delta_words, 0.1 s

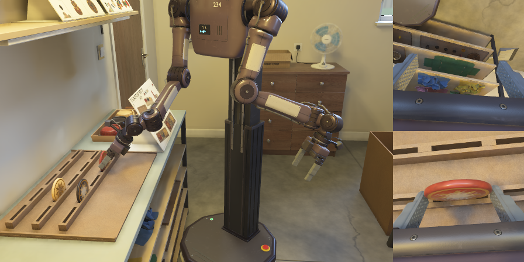R -391 632 1274, -64 76 7, 10 0 99, 86. L 390 626 1153, -45 89 -5, 12 0 -99, 110. Base. Camera 696, -1 37 93, 100 2 0

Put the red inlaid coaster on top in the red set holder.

R left 1 up 38 tipaway 0 close 10 L right 0 B500500500
